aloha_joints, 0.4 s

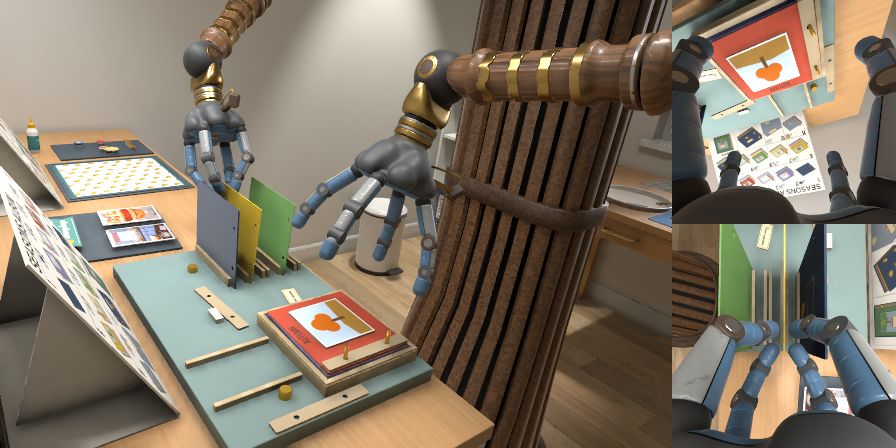R joints 77 67 -125 101 93 -41 60, 534 -265 166, 9 57 -81, 74 -59 -33, 24, tips 0 -22 179, 21 0 179, 0 22 179, -22 0 179. L joints 56 61 -131 126 16 -78 24, 501 136 192, 42 -1 -91, -37 91 -18, 195, tips 0 110 179, 110 0 179, 0 -110 179, -110 0 179. Torso joints 619. Base. Camera 979 675 531, -58 -72 -38, -80 59 10
[0.982, 1.056, -2.283, 2.191, 0.286, -1.366, 0.422, 1.00, 0.000, 0.110, 0.179, 0.110, 0.000, 0.179, 0.000, -0.110, 0.179, -0.110, 0.000, 0.179, 1.340, 1.178, -2.186, 1.765, 1.631, -0.716, 1.051, 0.12, 0.000, -0.022, 0.179, 0.021, 0.000, 0.179, 0.000, 0.022, 0.179, -0.022, 0.000, 0.179, 0.619, 0.000, 0.000, 0.000]

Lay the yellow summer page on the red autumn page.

[0.982, 1.056, -2.283, 2.191, 0.286, -1.365, 0.422, 1.00, 0.000, 0.110, 0.179, 0.110, 0.000, 0.179, 0.000, -0.110, 0.179, -0.109, 0.000, 0.179, 1.339, 1.179, -2.186, 1.765, 1.630, -0.716, 1.053, 0.07, 0.000, -0.015, 0.179, 0.016, 0.000, 0.179, 0.000, 0.016, 0.179, -0.016, 0.000, 0.179, 0.619, 0.000, 0.000, 0.000]
